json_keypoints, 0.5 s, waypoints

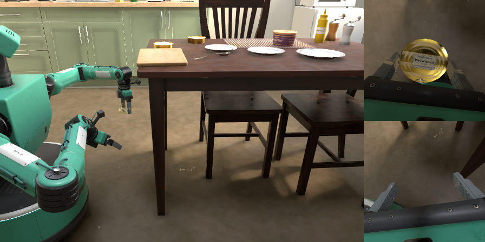R 426 26 401, 38 60 -71, 84 -54 -1, 110. L 445 432 399, 0 0 -100, 47 -88 0, 92. Camera 712 -1059 1021, 3 90 -43, 100 -4 0
{"right": {"points": [381.1, -45.5, 486.1, 371.3, 61.2, 401.6, 481.0, -8.3, 400.9]}, "left": {"points": [445.6, 431.7, 518.8, 471.6, 382.3, 398.8, 418.7, 481.0, 398.9]}}

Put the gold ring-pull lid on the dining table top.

{"right": {"points": [381.4, -45.6, 609.7, 371.6, 61.1, 525.2, 481.3, -8.4, 524.6]}, "left": {"points": [444.9, 431.7, 642.7, 470.2, 383.9, 522.7, 419.0, 479.3, 522.7]}}
